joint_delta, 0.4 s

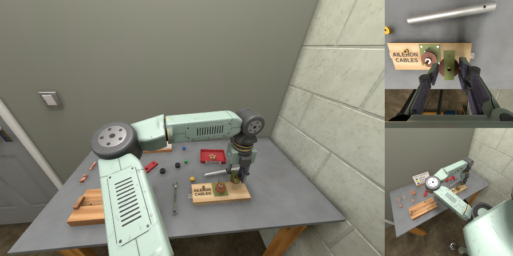R joints -38 109 80 115 69 90 -84, 617 -169 106, 1 0 -100, 8 -100 0, 40. Torso joints 599. Base. Camera 246 0 549, 86 0 -51, 0 -100 0

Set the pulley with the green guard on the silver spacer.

R414481480542504513541496
